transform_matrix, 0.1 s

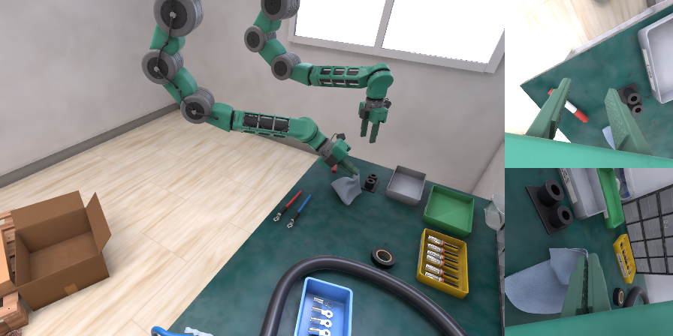R 514 72 853, 81 26 -52, 54 -1 84, 3. L 446 286 888, 9 1 -100, 84 -53 7, 50. Base. Camera 767 -789 1439, -54 62 -57, 74 67 3
right matrix: -0.212 0.540 0.814 0.514 0.966 -0.010 0.258 0.072 0.148 0.842 -0.520 0.853; gripper: 0.003
left matrix: 0.531 0.843 0.087 0.446 0.846 -0.534 0.013 0.286 0.058 0.067 -0.996 0.888; gripper: 0.050
base: 0.000 0.000 0.000

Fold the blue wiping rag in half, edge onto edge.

right matrix: -0.195 0.463 0.864 0.529 0.969 -0.047 0.244 0.077 0.154 0.885 -0.439 0.854; gripper: 0.004
left matrix: 0.531 0.843 0.087 0.446 0.846 -0.534 0.013 0.286 0.057 0.067 -0.996 0.888
